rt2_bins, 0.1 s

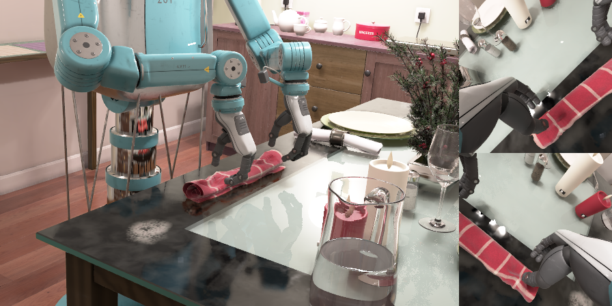R 369 -108 65, -49 6 -87, 87 -4 -49, 35, tips 15 22 125, 21 72 125, 4 72 125. L 378 105 66, -49 -1 -87, -87 4 49, 35, tips 15 -22 124, 21 -72 125, 4 -72 125. Base. Camera 1064 -1104 490, -54 79 -30, 81 58 6

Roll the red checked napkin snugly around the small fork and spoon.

0 126 125 130 128 114 128 162 128 128 128 128 128 128 128 128 128 126 131 130 128 114 128 163 128 128 128 128 128 128 128 128 128 128 128 128
